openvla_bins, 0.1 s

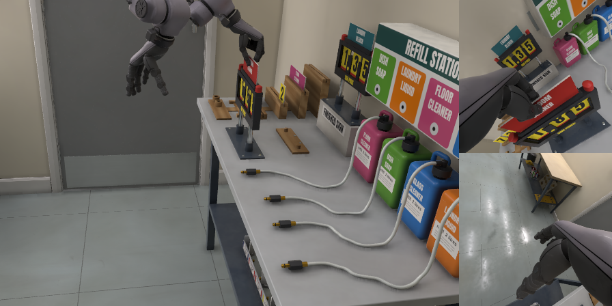R -221 -167 1260, 9 96 28, -85 -7 52, 96, tips 15 -12 123, 26 105 124, 5 106 125, -16 106 122, -40 102 103. L 70 -292 1498, 2 89 46, -99 9 -13, 0, tips 15 -39 124, 21 -53 126, 5 -53 124, -12 -42 56, -28 -39 52. Base. Camera 1453, 6 -89 -45

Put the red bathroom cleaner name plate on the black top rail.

128 128 128 128 128 128 255 128 128 128 128 128 128 128 128 128 128 128 128 128 128 128 128 130 129 128 128 128 0 127 136 131 128 123 130 128 125 130 128 129 128 128 128 128 128 128 128
